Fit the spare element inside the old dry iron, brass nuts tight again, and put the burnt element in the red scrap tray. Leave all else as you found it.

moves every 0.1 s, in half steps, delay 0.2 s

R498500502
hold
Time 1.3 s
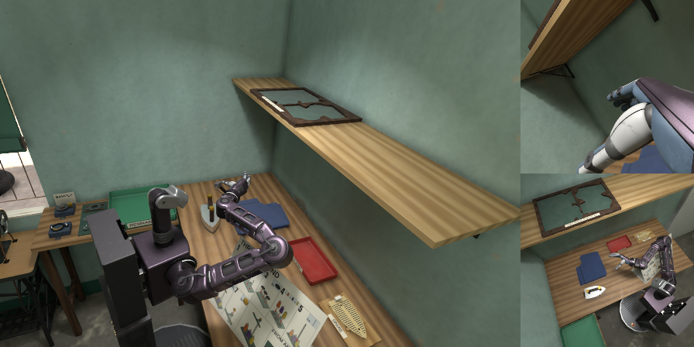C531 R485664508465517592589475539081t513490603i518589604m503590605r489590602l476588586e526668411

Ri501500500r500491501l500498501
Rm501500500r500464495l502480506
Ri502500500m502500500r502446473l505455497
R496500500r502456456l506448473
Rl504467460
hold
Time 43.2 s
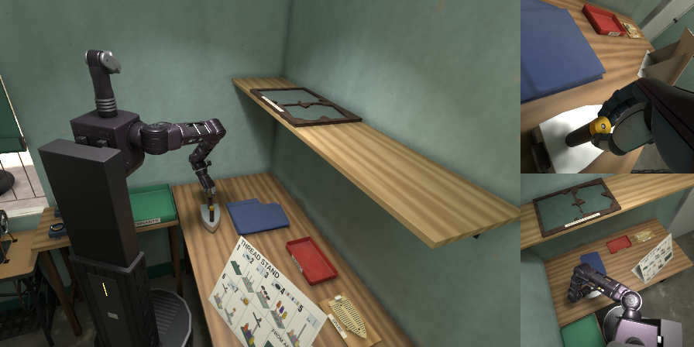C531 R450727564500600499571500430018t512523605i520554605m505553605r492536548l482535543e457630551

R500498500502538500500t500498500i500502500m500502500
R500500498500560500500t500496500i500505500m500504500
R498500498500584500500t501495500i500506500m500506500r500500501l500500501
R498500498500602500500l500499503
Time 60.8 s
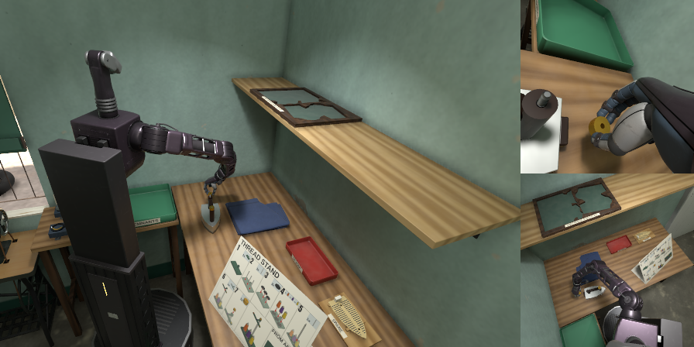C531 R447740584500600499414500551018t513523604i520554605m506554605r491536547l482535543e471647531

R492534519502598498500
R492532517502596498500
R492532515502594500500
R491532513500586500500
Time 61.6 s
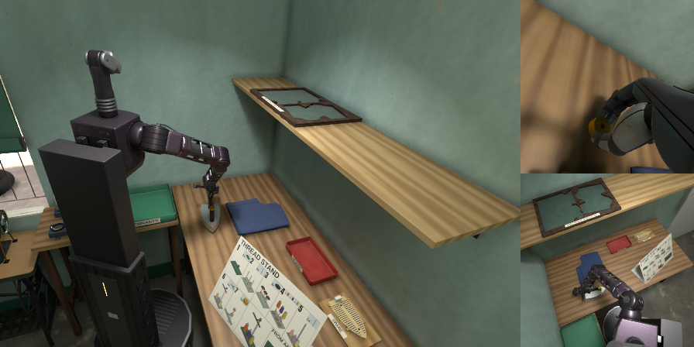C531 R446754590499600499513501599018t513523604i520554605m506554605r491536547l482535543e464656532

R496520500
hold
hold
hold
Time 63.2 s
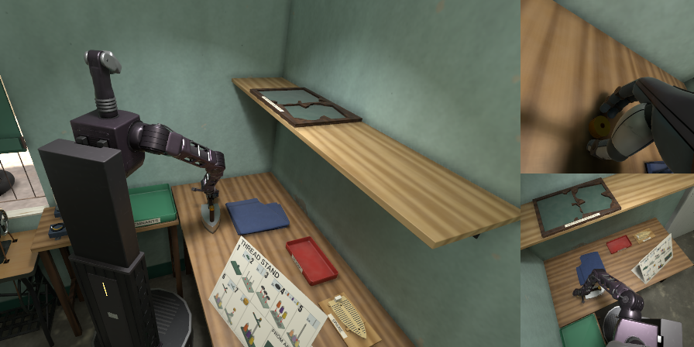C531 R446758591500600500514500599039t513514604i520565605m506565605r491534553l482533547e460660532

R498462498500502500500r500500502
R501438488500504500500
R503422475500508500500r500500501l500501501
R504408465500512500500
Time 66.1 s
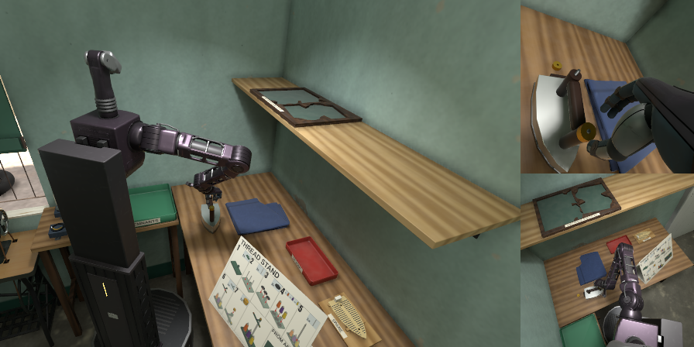C531 R456720538500600500546500589039t513514604i520565605m506565605r491534555l482533550e489631490

R496532500t500502500i500499500m500499500r501500500l501500500
R498528502t500506499i500496500m500497500r500500499l500500499
R498524500t500497501i500500501m500499501r500500501l500500501
R498520500
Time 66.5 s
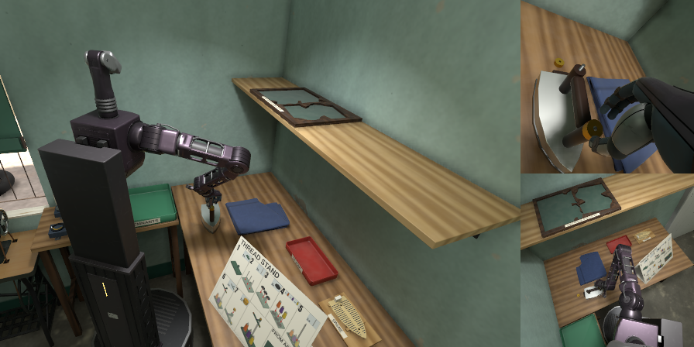C531 R456725538500600500546500589032t513518604i520562605m505563605r492534555l482533550e488634493

R498512500i500501500
hold
hold
hold
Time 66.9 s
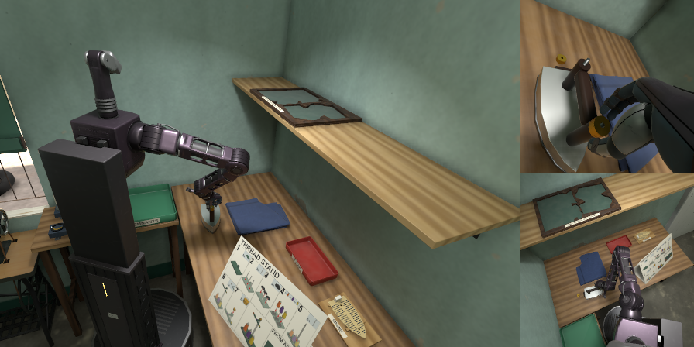C531 R456728538500600500546500589034t513516605i520562605m505562605r492534556l482533551e488636494

Rt500507500i500495500m500495500
hold
Ri500495500m500495500
Rt500506500i500495500m500495500
Rt500501500i500495500m500495500
Ri500494500m500495500
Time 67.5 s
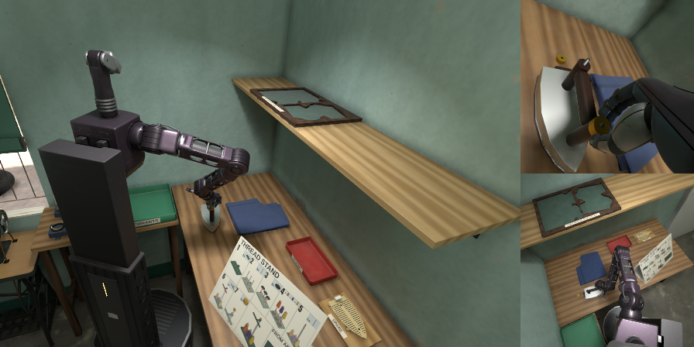C531 R456728538500600500546500589023t513522605i520557605m505557605r492534556l482533551e488636494

Rt500506498i500498499m500498499
Rt501515496i499495498m500496498r500500498l501500498
Rt502522493i499492497m500493496
Rt502523492i499490497m500491496r500500497
R498500500500492498500l501500498
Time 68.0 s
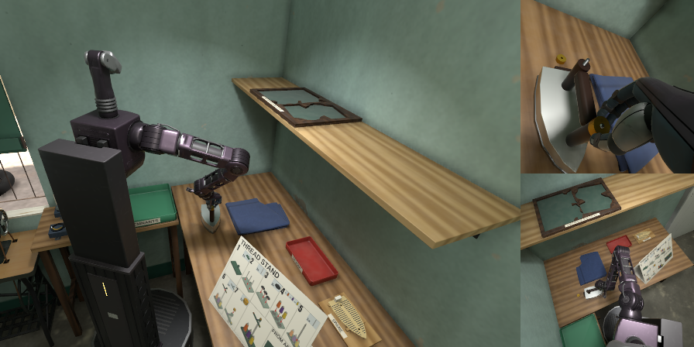C531 R456728538500600500546500589018t513524605i520555605m505554605r492534555l482533550e488636494

R498500502500478498500i498489497r500500498
R498500502500462500500r500500498l500500498
R498500502500448500500r500500498l500500498
R498500500500442500500
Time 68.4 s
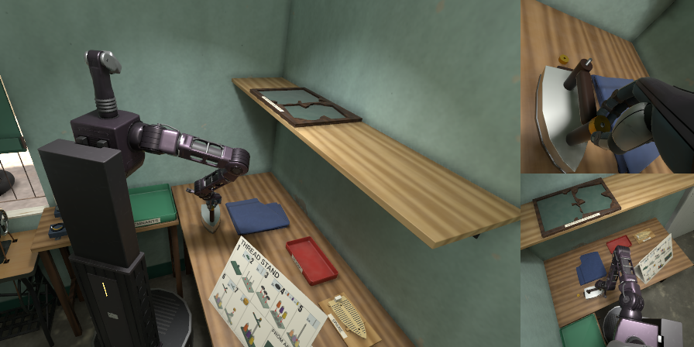C531 R456728538500600500538500593017t513524605i520554605m505554605r492534552l483533547e488635493

R498500500498440500500r500500498l500500498
R496498500498442500500
R496500500500446500500
R496500500500458500500t502521493r500501498l500501499
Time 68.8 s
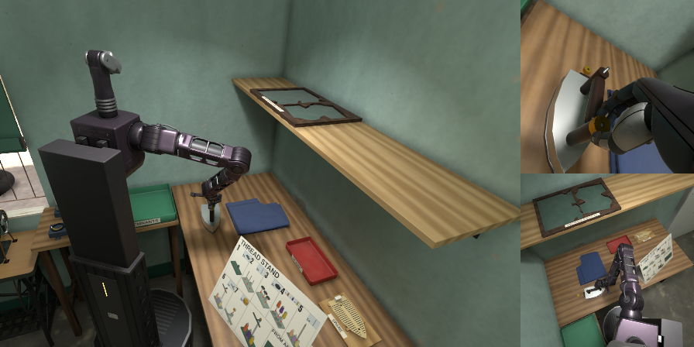C531 R456728538500600500499500600017t513525605i520554606m505554605r492533550l482533545e489631488

R498500500500476500500
hold
hold
Rr500501499l500501499
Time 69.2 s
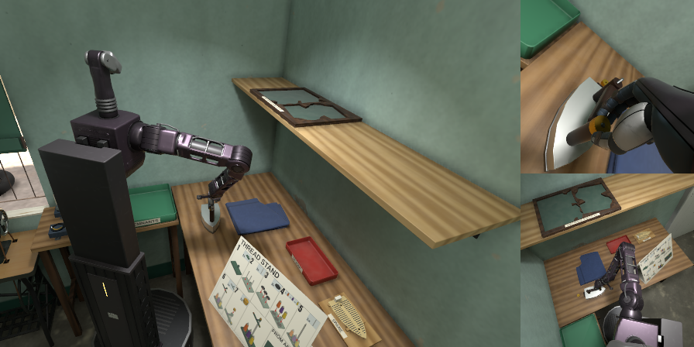C531 R456728538500600500475500597017t513525605i520554606m505554605r492534548l482534544e489630487

R496500500500498500500t503520493
R496500500500476500500t502518494i498491497m500492497
R496500500500448500500t502517494r499501499
R496498500500418500500t502516495m500493497
R496498500500396500500i499492497
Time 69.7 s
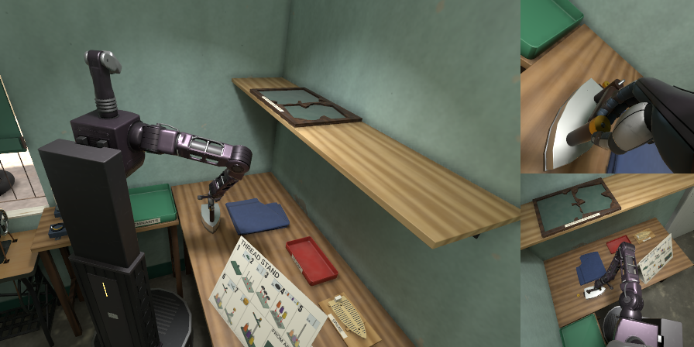C531 R456728538500600500465500594017t513525605i520554605m505554605r492535547l482535543e489629487

R498498500498386500500
R496500500498384500500t503516496i499493498m500494498e495514557
R496498498500384500500t503515496
R496498498500386500500
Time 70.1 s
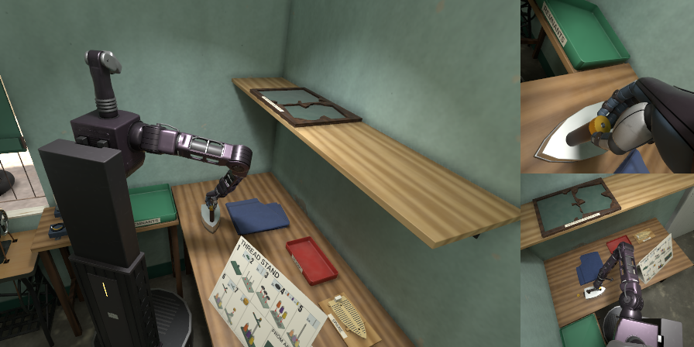C531 R456728538500600500413500549018t513524605i520555605m505554605r491536547l482535543e489631494

R498500498498384500500
R498498498498384498500t501515496
R498498496498384498500e476508583
R498500496500386500500
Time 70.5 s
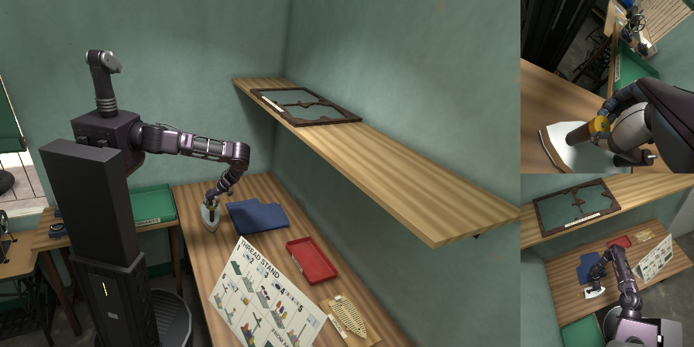C531 R456728538500600501404500473018t514524605i520555605m505554605r491536547l482535543e486634508

R498500498500386500500
R498498498500386498500
R500498498500386498500
R500500498500384498500
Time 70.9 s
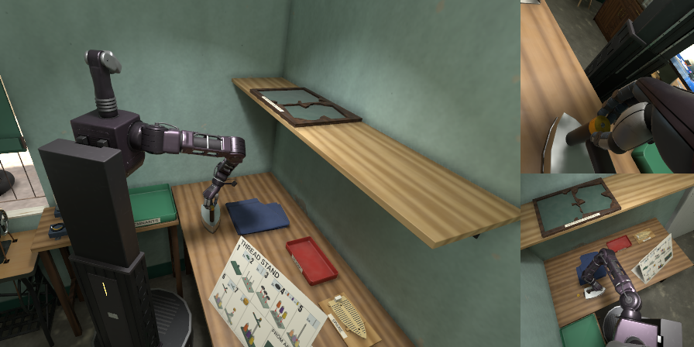C531 R456728538499600501452500413018t513524605i520555605m505554605r491536547l482535543e481634522

R500500498498384500500e472490552
R500498500500386500500
R500498500500402498500
R498500500500420498500
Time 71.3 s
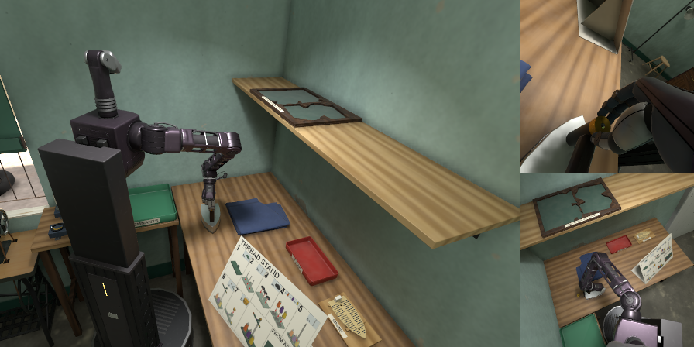C531 R456728538499600500529500404018t513524605i520554605m505554605r491536547l482535543e475633532

R498500500500452500500
R500500500500480500500
hold
hold
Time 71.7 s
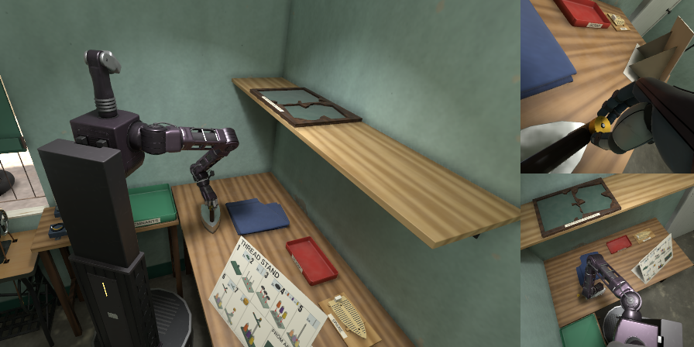C531 R456728538500600500570500428018t513524605i520554605m505554605r491536547l482535543e474633535

R498500500500500500500
hold
Rt503515495
hold
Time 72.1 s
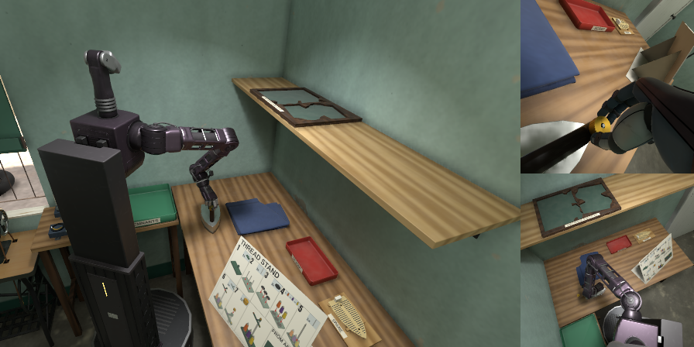C531 R456728538500600500571500429018t512524605i520554605m505554605r491536547l482535543e473633535

R498500500500500500500
hold
hold
hold
R498500500500502500500t503514496
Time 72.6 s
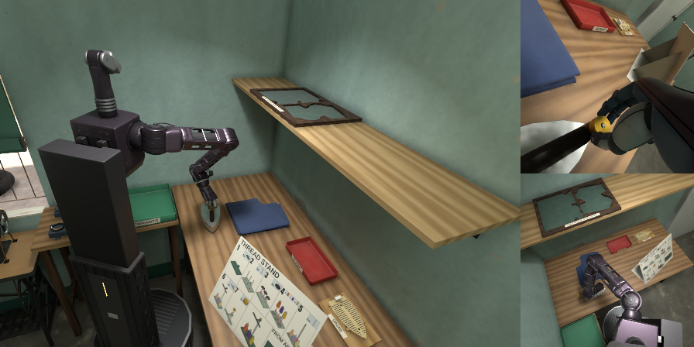C531 R456728538500600500571500430018t513524605i520554605m505554605r491536547l482535543e473633535

R500498500500508500500t501507498i500497499m500497499
R500498500500518500500t500499500i500501500m500501500
R500500500500536498500t500498500i500502500m500503500
R500500500500556498500t501496500i500505500m500504500
R498500498500580500500t501494500i500506500m500506500r500500501l500499502
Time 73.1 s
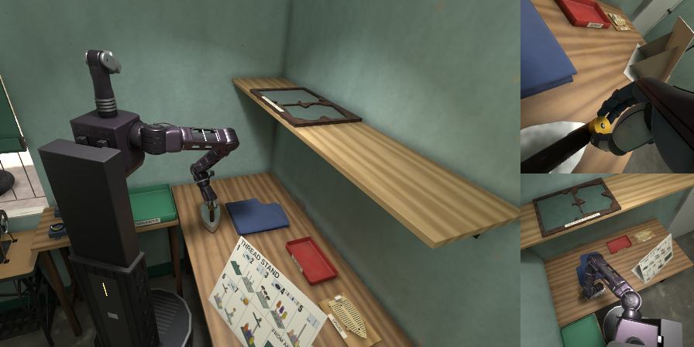C531 R456728538500600500562500421021t512522605i520556605m505556605r491536547l482535543e474633534

R498498498502600500500r500499503l501498503
R498498498502612500500t500498500i500502500r501497504l501499504
R498498498500614500500r500499505e527502453
R498500498500612500500l500500501
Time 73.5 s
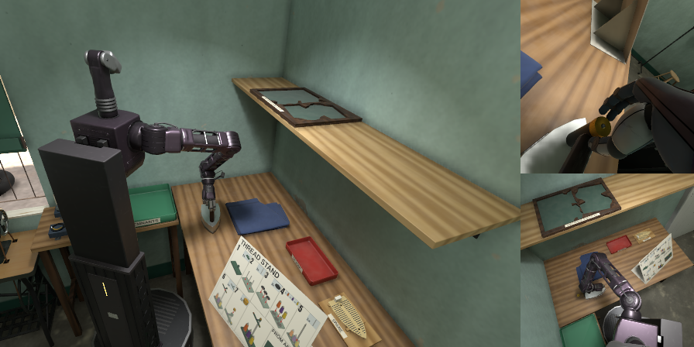C531 R456728538500600500503500400032t513517605i520561605m505561605r491534550l482533546e478634527

R498500500500612500500m500499500r500500503l500500501
R498500498500612500500l500500501
R498498498502612500500r500500502
R498498498502612500500l500500501
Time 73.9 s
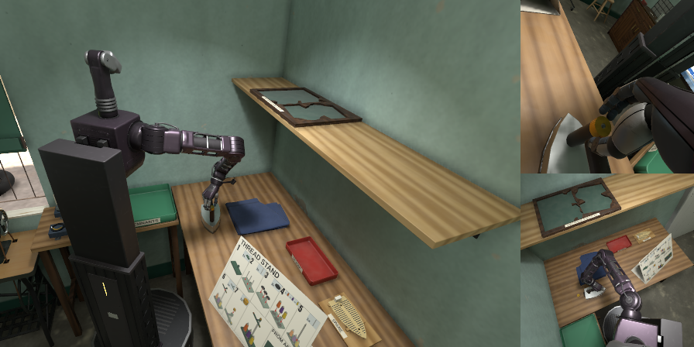C531 R456728538500600499433500426032t513517605i520561605m505561605r492534554l482533548e483635517

R498498498502610502500l500500501e523484425
R498500498500610502500r500500501l500500501
R496498500500612500500
R496498498500614500500
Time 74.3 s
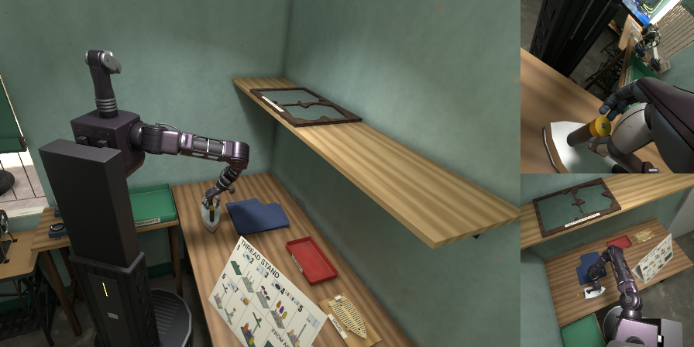C531 R456728538500600500400500494031t513517605i520561605m505561605r492534555l482533549e488633502

R496498498502610500500l501500501
R496500498502610500500
R496500498502612500500
R494498501502612500500l500499500
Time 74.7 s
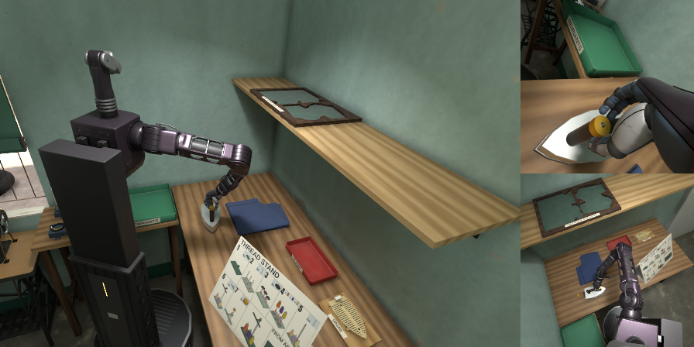C531 R456728538500600500425500566031t513517605i520561605m505561605r492534556l482533550e489630490

R494496503500612500500
R498498500500612500500
R498498500500608498500
R498498502500596498500
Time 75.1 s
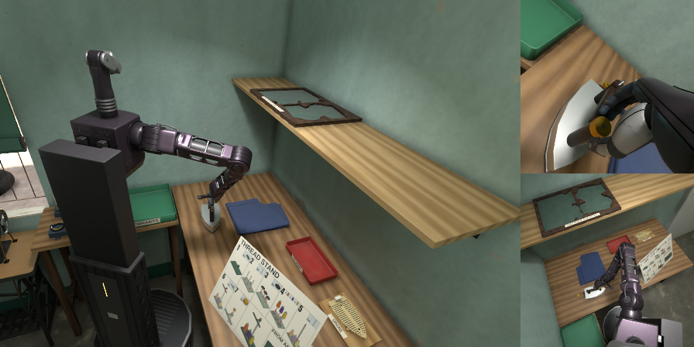C531 R456728538499600500492500600031t513517605i520561605m505561605r492534556l482533550e489631487

R498500502500580498500
R498500502500548498500
hold
hold
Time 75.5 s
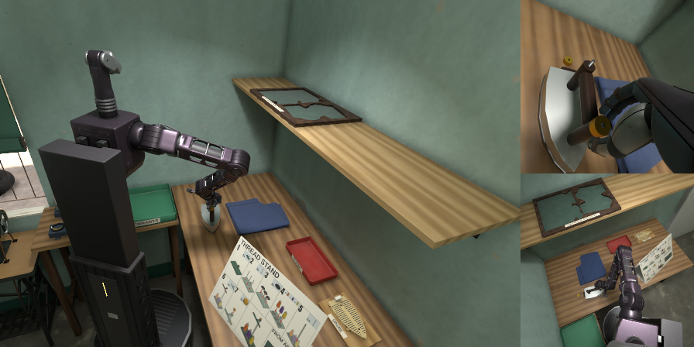C531 R456728538499600500545501589031t513517605i520561605m505561605r492534556l482533550e488637492

hold
R498500500502500500500t500506500i500495500m500495500
hold
Ri500495500m500495500
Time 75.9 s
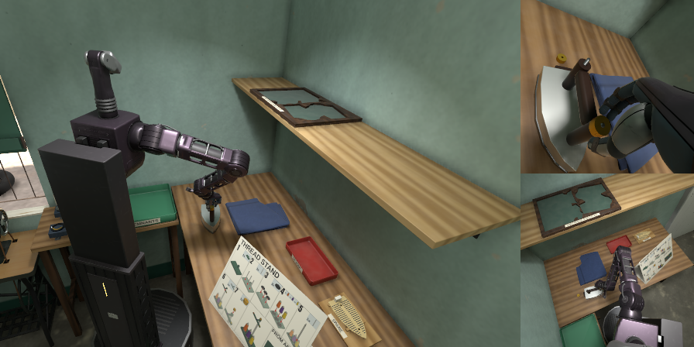C531 R456728538500600500546500589029t513518605i520560605m505560605r492534556l482533550e488637492

Rt499505500i500495500m500495500
Rt499502500i500495500m500499500
Rt500504499i499498500m500498499
Rt501510497i499496499m500496498r500500498l500501499
Rt502514496i499494498m499493497l501500498
R498500500500486500500r500500497
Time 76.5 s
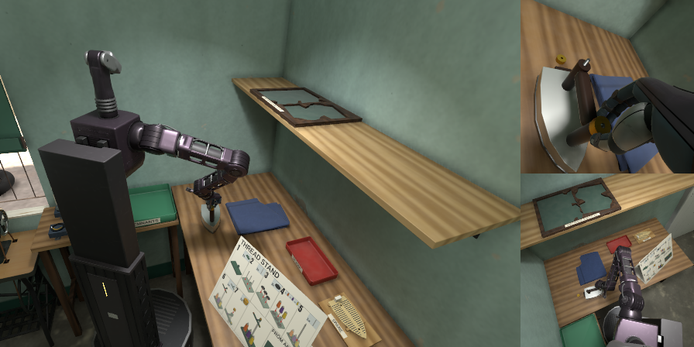C531 R456728538500600500546500589020t513523605i520556606m506555605r492534555l482533549e488637492

R498498502500462500500t501514496i499492497m500492497l501500498
R500498502500434500500r500500498l501500498
R500498502500408498500i499493498m500493498r500500498
R498498500500392498500r500500498l500500498
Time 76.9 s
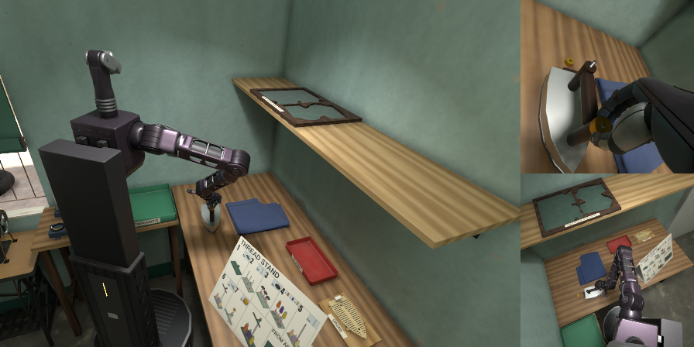C531 R456728538500600500525500597018t513524605i520554605m505554605r492534552l483533547e488634489

R498498500500386500500
R498498500500384500500r500500498l500500498
R498498500500386500500e502492530
R498498500498386500500r500500498l500501499
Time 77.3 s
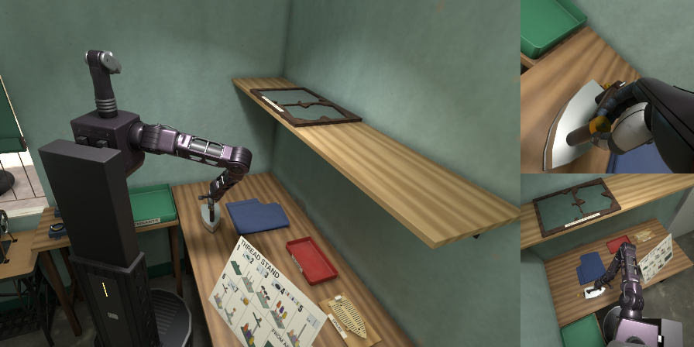C531 R456728538500600500452500588018t513524604i521554605m505554605r492533550l482533545e489629487

R498498500498386500500
R498498500498386500500
R498498500498386500500
R498498500498386500500r500501499l500501499
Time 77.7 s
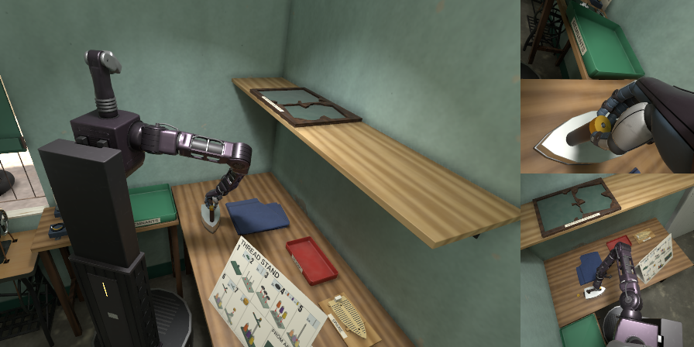C531 R456728538500600501404500528018t514524604i521555605m505554605r492533549l482534544e489630497

R498498498498388500500
R498498498500386500500
R498498498500386498500
R498498498500386498500r499501499
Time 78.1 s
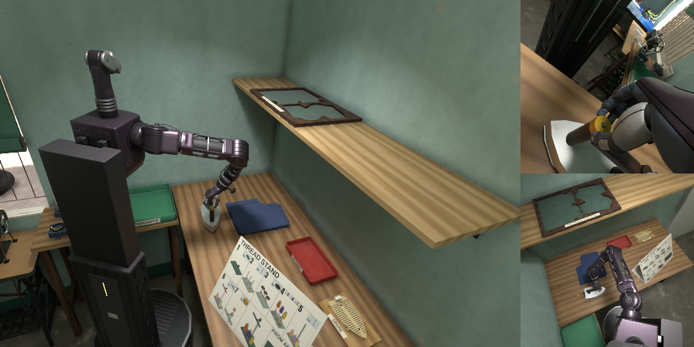C531 R456728538500600501412500452018t513524604i520554605m505554605r492534548l482535543e485633511

R498498498498388498500
R498498498498386498500e468496568
R498498498500388500500
R498498498500388500500
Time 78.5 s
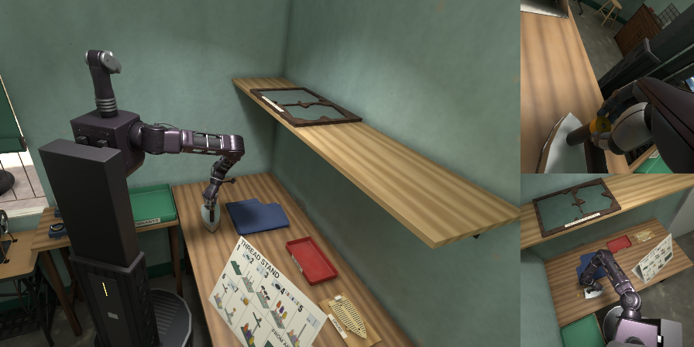C531 R456728538500600500472500404018t513524605i520554605m505554605r491535547l482535543e480633525

R498498498500388498500
R500498498500394498500
R500498500500408500500e478492533
R498498500500436500500
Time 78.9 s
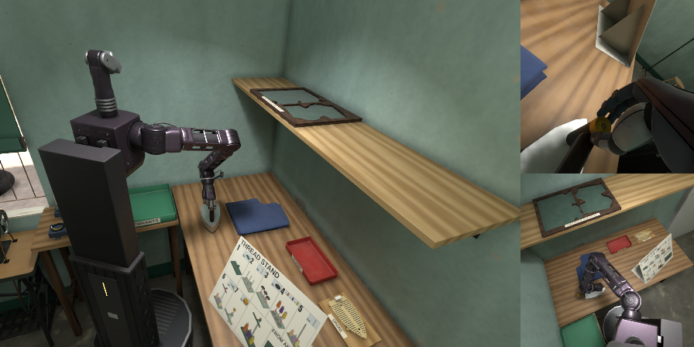C531 R456727538500600500546500411018t513524605i520554605m505554605r491535547l482535543e475632533

R498498500500468500500
hold
hold
R498498498500506500500t500511497i499496499m500495498r500501500
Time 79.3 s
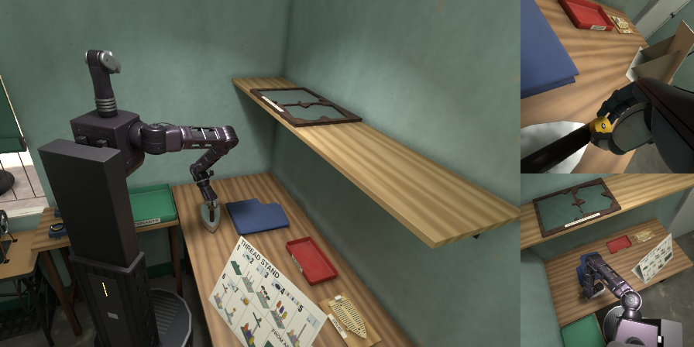C531 R456727538500600500570500428018t513524605i520554605m505554605r491535547l482535543e473631536

R500498498500514500500t500504499i500498499m500498499
R500498498500534500500t500499500i500501500m500501500r500499500
R500498498500556498500t500497500i500503500m500503500r500499500
R498498498500582498500t501496500i500506500m500505500
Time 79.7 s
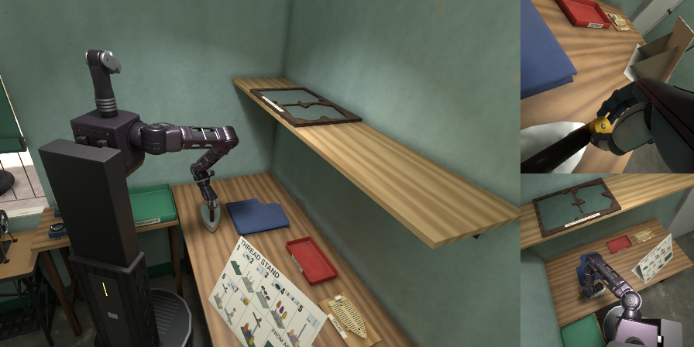C531 R456727538500600500562500422020t512522605i521554605m505555606r491535547l482535543e473631535

R498500500500600500500t501495500i500506500m500506500r500499503l500500502
R498500500502610500500t500497500l500499503
R498500498502612500500r500499506l501498505
R498498498500612500500i499501500m501500500l500499503e528502448
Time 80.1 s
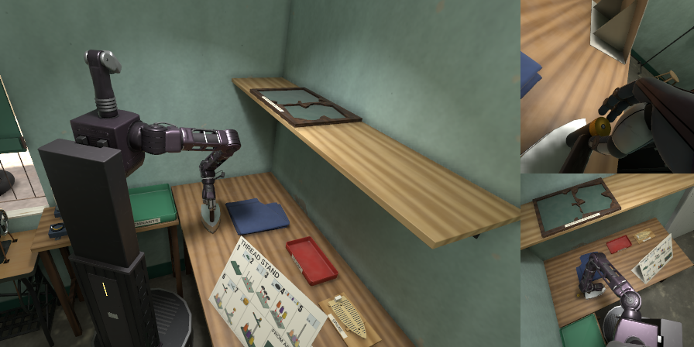C531 R456727538500600500504500400031t513517605i521560605m505561606r491534549l482535544e477633529

R498498498500612502500l500500503
R498498500500612500500r500500502l500500501
R498500498500612500500l501499502
R498500498502612500500l500500501
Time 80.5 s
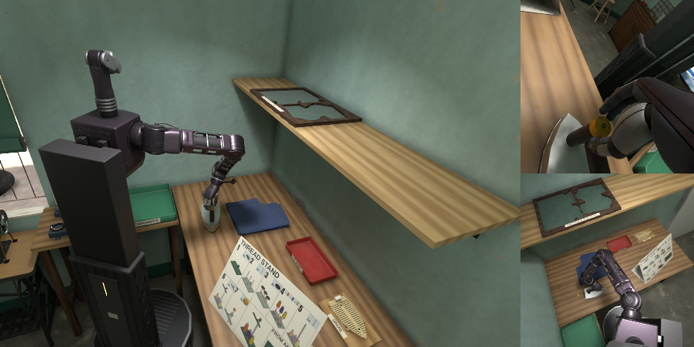C531 R456727538500600500432500426032t513517605i520561605m506561606r491533554l482533548e483633518

R496500498502610500500r500501501l500500501
R498498498502612500500l500500501
R496498498500610500500
R496498498500612500500
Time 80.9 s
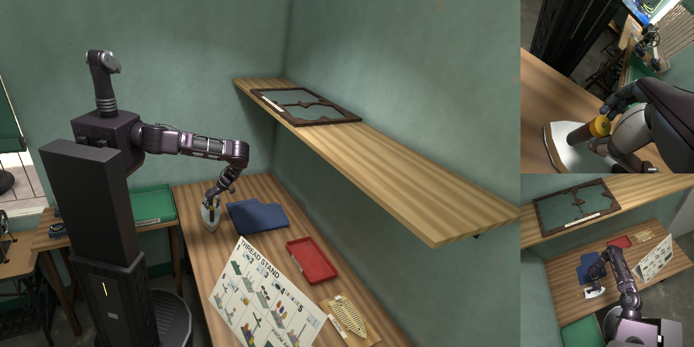C531 R456728538500600500400500494032t513517605i520561605m506561606r492534555l482533550e488632502

R496500498502612500500
R496498498502612500500
R496498498502614500500
R494498501502612500500e501496474
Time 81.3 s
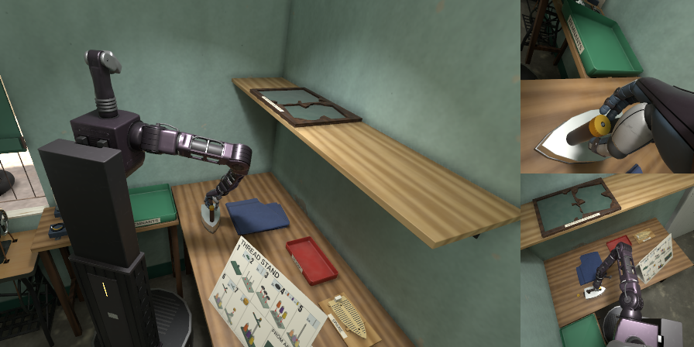C531 R457728538500600499424501565032t513517605i520561605m506561606r492534555l482533550e489629490

R494498501500612500500
R496498500500612500500
R496498500500610500500
R498498502502598498500
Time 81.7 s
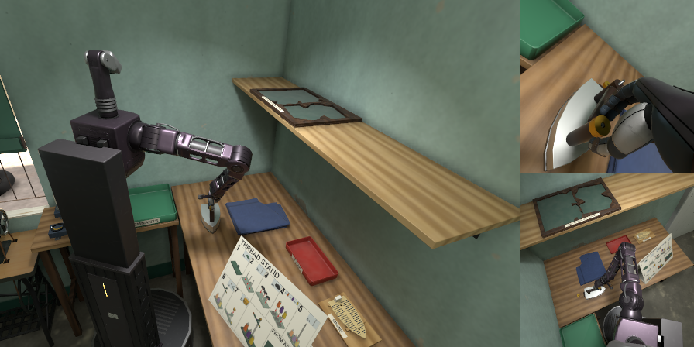C531 R456727538499600499492500600032t513517605i520561605m506561606r492534555l482533550e489631487

R498500500500580498500e492532535
R498500502500548498500
hold
hold
